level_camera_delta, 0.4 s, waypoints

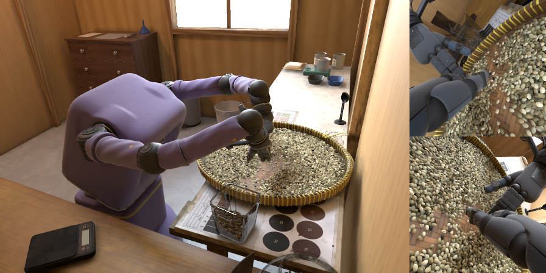R 155 550 787, 23 94 -24, 28 17 94, 23, tips 62 75 74, 26 114 99, 7 114 99. L 191 563 945, 28 96 -1, 15 -3 99, 23, tips 63 -75 73, 26 -113 100, 7 -113 100. Camera 649, -2 48 88, 100 5 0

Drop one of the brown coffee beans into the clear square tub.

R496498496500500500501t500500500i500505496m500500501 L496498494499500500502t500500500i500495496m500499500
